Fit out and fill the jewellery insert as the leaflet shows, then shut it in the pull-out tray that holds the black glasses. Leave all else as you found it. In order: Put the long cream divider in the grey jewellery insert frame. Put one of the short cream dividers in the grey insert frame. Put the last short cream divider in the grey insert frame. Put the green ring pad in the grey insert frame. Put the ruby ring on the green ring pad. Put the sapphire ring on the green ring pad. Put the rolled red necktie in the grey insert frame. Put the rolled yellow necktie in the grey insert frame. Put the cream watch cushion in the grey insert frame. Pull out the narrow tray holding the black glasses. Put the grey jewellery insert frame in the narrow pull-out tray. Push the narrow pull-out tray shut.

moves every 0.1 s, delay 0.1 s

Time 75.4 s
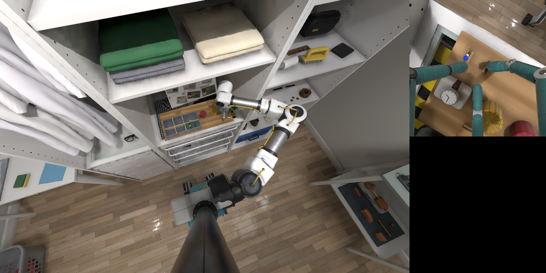C567 R537724390515599504406516469034t500476699i520511699m479511699e601643335

R523513505
hold
hold
hold
hold
R499507498
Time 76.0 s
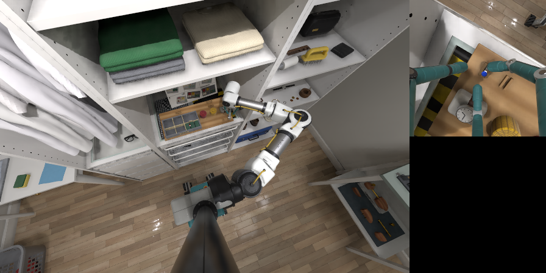C567 R547728392513599504406514469034t500476699i520511699m479511699e607646331

R499514498500499500500
R499518498
R499517499
hold
R499505498
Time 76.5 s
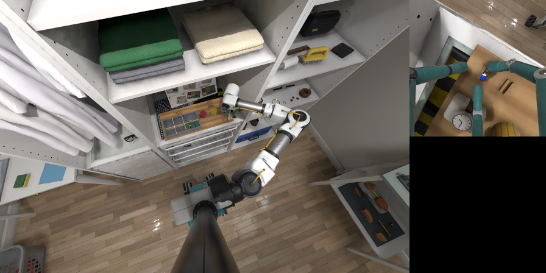C567 R547733392514599504406514468034t500476699i520511699m479511699e607647331

hold
Rt500502500i498499500m502499500
Rt500504500i497498500m504498500
R499499499t500504500i497498500
Rt500504500i497498500m504498500
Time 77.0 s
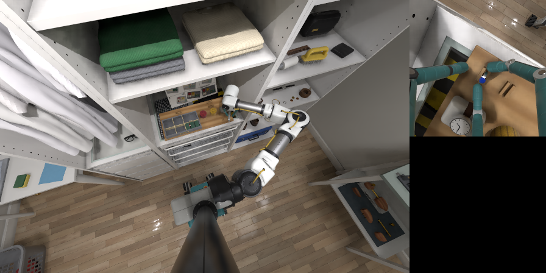C567 R547734392513599504406514468032t500477699i519511699m480511699e607648331

Rt500504500i497498500m503498500
Rt500502499i497499499m504498499
Rt500505498i492496497m508496497
Rt500508497i487493495m513493495
hold
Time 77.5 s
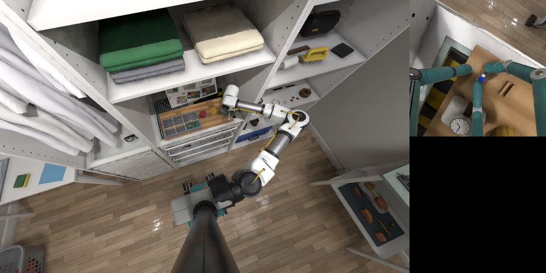C567 R546735392513599504406514468021t500484698i516508699m484508699e607648331

hold
hold
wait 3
R500484499
R497471498
R488460495e497486501
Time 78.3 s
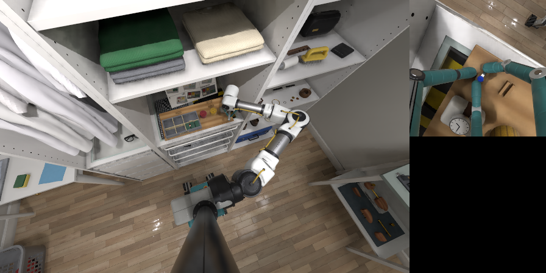C567 R547734392513599504406514468015t500491696i516506698m485506698e607648331

R475460491
R456470486500500500500
R442482482
R432493479
R428497478500501500500e459491529
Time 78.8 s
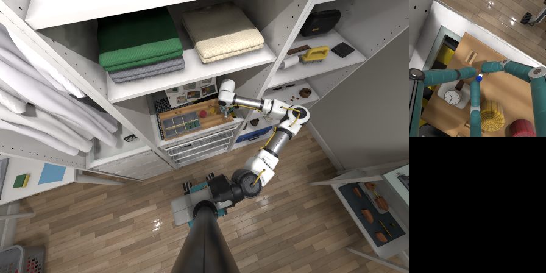C567 R536721389513599505406514468014t500491696i515504698m485504698e602642335

R426499477e455491529
R426499477e451491528
R426500476e447493527
R426500477e447493524
R426500477
